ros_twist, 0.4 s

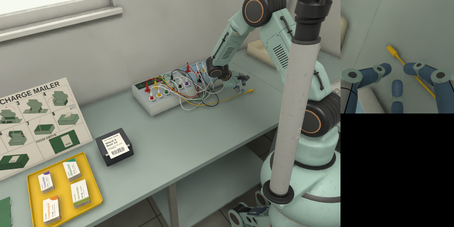R 421 -134 59, -3 -71 -70, 3 70 -71, 23, tips 0 -19 146, 17 10 146, -17 10 146. Base. Camera -297 667 785, 67 -35 -65, -51 -86 -6

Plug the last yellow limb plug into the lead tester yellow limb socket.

twist: {linear: {x: -0.007, y: -0.105, z: -0.043}, angular: {x: 0.00, y: 0.00, z: -0.04}}
gripper: {position: 0.000}
thumb: {thumb_x: 0.000, thumb_y: 0.014, thumb_z: -0.005}
index: {index_x: -0.020, index_y: -0.012, index_z: -0.009}
middle: {middle_x: 0.020, middle_y: -0.012, middle_z: -0.009}
cmd_vel: {linear: {x: 0.000, y: 0.000}, angular: {z: 0.000}}
